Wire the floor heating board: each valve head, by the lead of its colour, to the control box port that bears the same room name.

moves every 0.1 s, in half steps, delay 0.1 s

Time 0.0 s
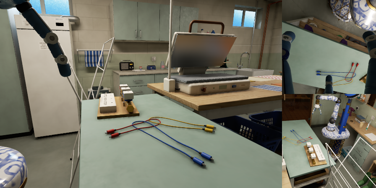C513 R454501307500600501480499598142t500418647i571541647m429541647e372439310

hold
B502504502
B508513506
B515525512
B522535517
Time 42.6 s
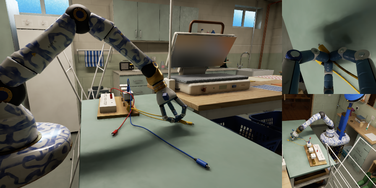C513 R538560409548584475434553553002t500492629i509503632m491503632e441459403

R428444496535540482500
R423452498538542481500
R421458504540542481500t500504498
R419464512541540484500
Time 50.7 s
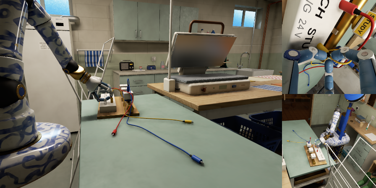C513 R460550463574565518564424514011t500486632i512507633m488506633e394444405

R490490497t500494500i505502500m495503500
R482478492498500499500
R474452483494496498500i504502500
R474430475488492498500
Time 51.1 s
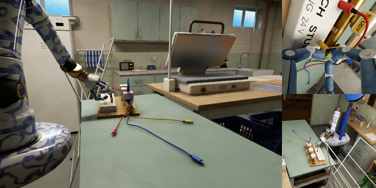C513 R456544461574565518563424516021t500481632i516509633m484509633e394442398

R502420467473482500500
R538424466456472499500
R563432468450466499500
R572440471448464498500
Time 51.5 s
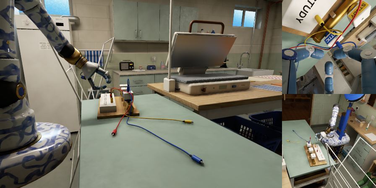C513 R462528454571569514556432548023t500480632i517509633m483509633e397438381

R577446470448462498500
R581450471449460501500
R583456470449460501500
R586464469449458501500
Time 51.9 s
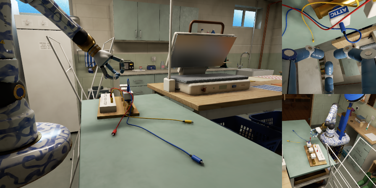C513 R479518448567573508537457583023t500480632i517509633m483509633e399438378

R588472468451458503500
R589480466451458503500
R590494468451456503500
R590508468452456506500
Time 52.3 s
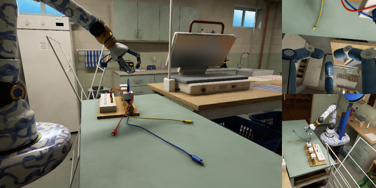C513 R498514441564577502507491599023t500480632i517509633m483509633e403439386

R586526469454456506500
R581542471454454506500
R573554475453454508500
R568562478455454509500
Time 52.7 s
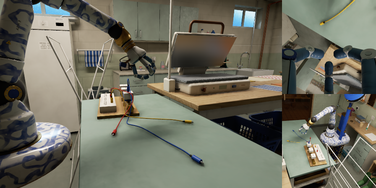C513 R516522435559580495474525593023t500480632i517509633m483509633e413444398

R564570478457454509500
R559574479456452511500
R556576482458452514500
R554576482458452514500
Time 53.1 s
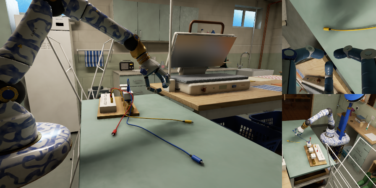C513 R529538430554583489442547567023t500480632i517509633m483509633e428452405

R552574481460454512500
R549572484465458512500
R542564488474468508500
R533554490483478507500
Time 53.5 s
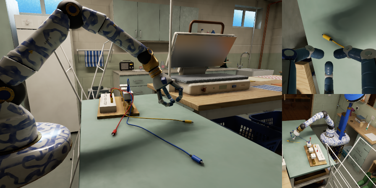C513 R540553426551584483423553534023t500480632i517509633m483509633e442462408

R521538492491486503500
R512522495
R505510497
R502502501
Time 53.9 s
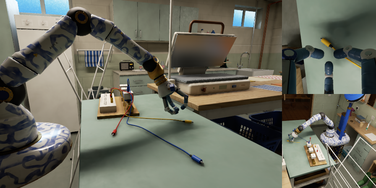C513 R543559425551585483420553527023t500480632i517509633m483509633e446466408

hold
hold
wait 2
R503506499500498500500
R506512496
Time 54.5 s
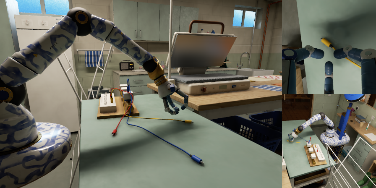C513 R544559425551584483420554527023t500480632i517509633m483509633e446466408

R511522493499496502500
R515528492500494500500
R520530492500494500500
R517528493500496500500
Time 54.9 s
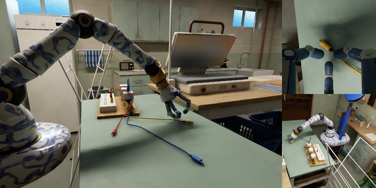C513 R547565423551585485419553524023t500480632i517509633m483509633e450469408

R514522496
R509516497500498500500
R507510498
R505506497
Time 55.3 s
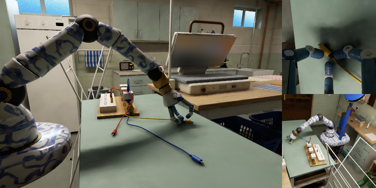C513 R549569423551585486418553523023t500480632i517509633m483509633e452472408

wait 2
R500500500
hold
Rt500503500i497499500m503499500
R502504501t500505500i495497500m505498500
R504508501t500505500
